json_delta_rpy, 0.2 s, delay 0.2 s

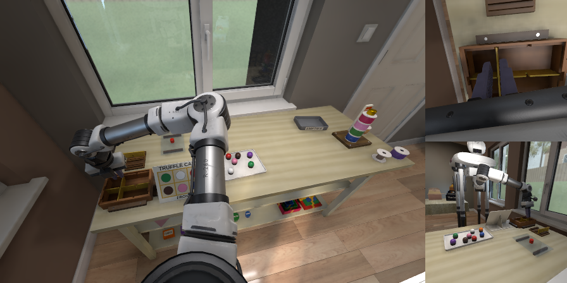R 717 240 837, 22 2 -97, 9 -100 0, 13. Base. Camera 250 -21 1372, 71 -19 -68, -26 -97 0

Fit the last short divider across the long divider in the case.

{"arm": {"position": {"x": 24.6, "y": -1.5, "z": 1.4}, "rotation": {"roll": 0.0, "pitch": 0.1, "yaw": 12.5}, "grip": 0.22}}
